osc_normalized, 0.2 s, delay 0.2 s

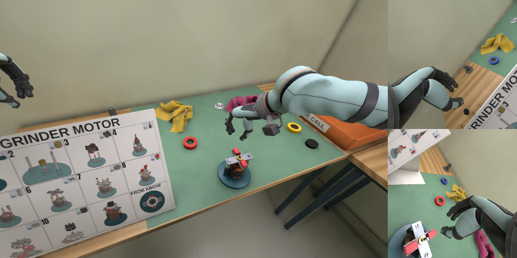R 492 -172 178, 0 -2 -100, 80 60 -1, 24, tips 13 21 105, 20 57 105, 6 58 105. L 484 307 327, 0 0 -100, -99 -12 0, 23, tips 13 -22 104, 20 -57 105, 5 -57 106. Base. Camera 174 -9 508, 72 -8 -69, -10 -100 2

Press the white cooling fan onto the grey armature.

[0.010, 0.000, 0.004, 0.005, 0.004, -0.044, 0.42, 0.000, 0.000, 0.000, 0.000, 0.000, 0.000, 0.000, 0.000, 0.000, 0.000, 0.002, -0.001, 0.000, 0.000, 0.000, 0.44, 0.000, 0.000, 0.000, 0.000, 0.000, 0.000, 0.000, 0.000, 0.000, 0.000, 0.000, 0.000]
